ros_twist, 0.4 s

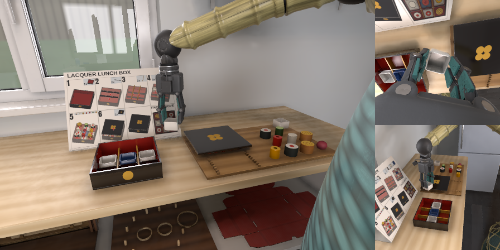R 714 214 122, -1 0 -100, -29 -96 1, 48. Base. Camera 29 233 356, 93 -10 -36, -11 -99 -3

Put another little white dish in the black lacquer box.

twist: {linear: {x: -0.053, y: 0.232, z: -0.003}, angular: {x: 0.00, y: 0.00, z: 0.53}}
gripper: {position: 0.044}
cmd_vel: {linear: {x: 0.000, y: 0.000}, angular: {z: 0.000}}
